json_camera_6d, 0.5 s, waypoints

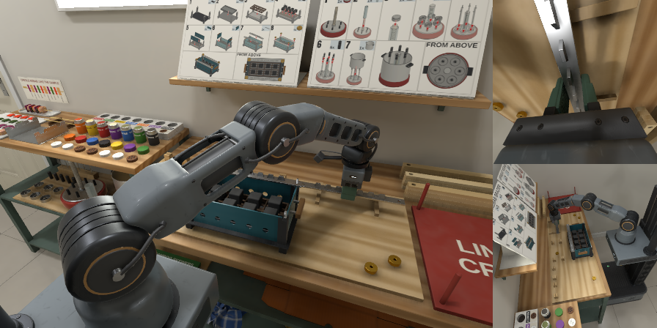R 304 85 803, 3 85 52, 35 -49 80, 24. Base. Camera 560, -3 -85 -52
{"arm": {"position": [0.304, 0.085, 0.803], "rotation": [-0.937, -0.158, 0.311, 0.348, -0.495, 0.796], "gripper": 0.024}, "base": [0.000, 0.000, 0.000]}

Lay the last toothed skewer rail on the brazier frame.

{"arm": {"position": [0.254, 0.024, 0.746], "rotation": [-0.937, -0.158, 0.311, 0.348, -0.494, 0.797], "gripper": 0.012}, "base": [0.000, 0.000, 0.000]}
